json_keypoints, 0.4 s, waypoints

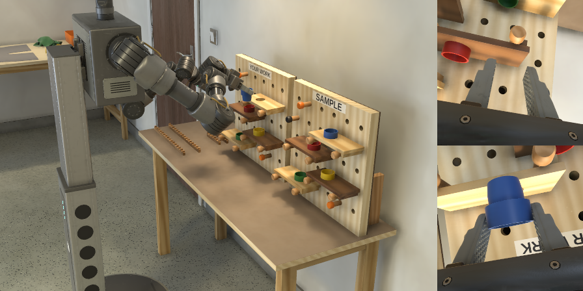R 618 9 396, 82 8 -57, -10 99 0, 49. L 562 202 327, 71 4 -70, -6 100 0, 34. Base. Camera -371 -2042 1076, 36 85 -38, 92 -39 -1
{"right": {"points": [520.0, -1.5, 464.3, 621.7, -25.6, 396.0, 614.5, 42.7, 395.7]}, "left": {"points": [476.3, 196.6, 411.2, 560.5, 228.5, 327.4, 563.5, 174.7, 327.2]}, "base": [0.0, 0.0, 0.000]}

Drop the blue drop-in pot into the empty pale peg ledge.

{"right": {"points": [582.7, 13.4, 465.2, 683.1, -11.8, 397.2, 679.7, 48.9, 397.0]}, "left": {"points": [477.0, 195.9, 411.0, 561.1, 227.9, 327.1, 564.2, 174.1, 327.0]}, "base": [-0.2, 0.0, 0.000]}
